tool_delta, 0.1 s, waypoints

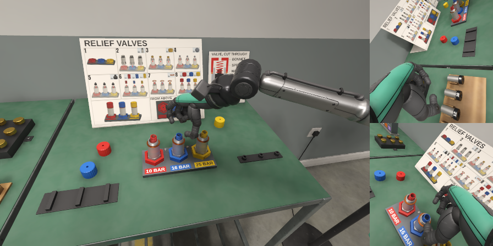R 2 317 364, -22 97 -10, -66 -7 75, 30, tips 16 16 110, 16 79 112, 6 43 78, -10 40 66, -22 39 59. L -503 281 200, 0 100 0, -62 0 -79, 13, tips 17 -27 107, 17 -67 108, 6 -43 74, -10 -41 66, -22 -40 59. Base. Head -22 31. Camera 433, 4 63 78, 100 -6 0

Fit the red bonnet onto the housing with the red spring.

R500500501500500500545t500479514i505523513m498541545r500500500l500500500 L500499500500500500501t500501500i500500500m500500499r500500499l500500500 B500500500 E501500
